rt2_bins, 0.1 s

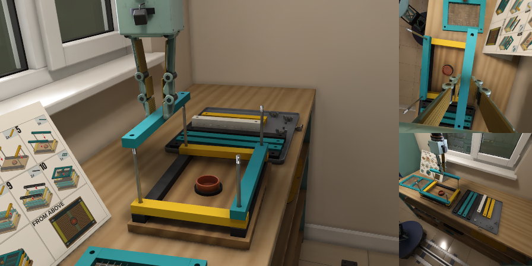R 722 -37 231, 0 1 -100, 85 53 0, 29. Base. Camera 31 433 492, 71 -60 -37, -66 -75 -5

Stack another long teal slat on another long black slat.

0 128 128 126 128 128 128 237 128 128 128
